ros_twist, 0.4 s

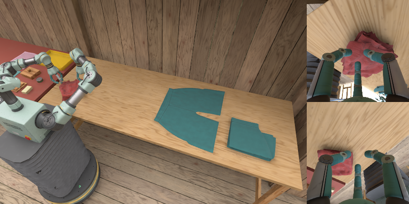R 502 -138 218, -1 0 -100, -99 -15 1, 40, tips 0 -28 147, 24 14 147, -24 14 147. L 517 185 102, -5 -25 -97, 99 9 -7, 34, tips 0 25 147, 22 -12 146, -21 -13 146. Base. Camera -407 -1076 1226, 63 25 -74, 34 -94 -3

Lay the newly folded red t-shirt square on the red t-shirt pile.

right_twist: {linear: {x: 0.000, y: 0.001, z: 0.000}, angular: {x: 0.00, y: 0.00, z: 0.00}}
right_gripper: {position: 0.040}
right_thumb: {thumb_x: 0.000, thumb_y: 0.000, thumb_z: 0.000}
right_index: {index_x: 0.000, index_y: 0.000, index_z: 0.000}
right_middle: {middle_x: 0.000, middle_y: 0.000, middle_z: 0.000}
left_twist: {linear: {x: -0.002, y: -0.001, z: -0.043}, angular: {x: -0.04, y: -0.02, z: 0.27}}
left_gripper: {position: 0.034}
left_thumb: {thumb_x: 0.000, thumb_y: 0.000, thumb_z: 0.000}
left_index: {index_x: 0.000, index_y: 0.000, index_z: 0.000}
left_middle: {middle_x: 0.000, middle_y: 0.000, middle_z: 0.000}
cmd_vel: {linear: {x: 0.000, y: 0.000}, angular: {z: 0.000}}
